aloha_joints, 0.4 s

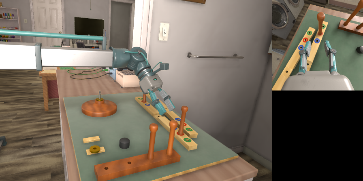R joints 0 89 205 212 -46 -73 -104, 990 -163 91, 27 -69 -67, -93 -37 0, 43. Torso joints 616. Camera 623 -685 353, 40 86 -31, 91 -40 7
[0.006, 1.556, 0.205, 0.212, -0.808, -1.278, -1.821, 0.45, 0.616]

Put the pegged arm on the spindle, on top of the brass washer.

[-0.024, 1.556, 0.241, 0.247, -0.771, -1.545, -1.578, 0.45, 0.616]
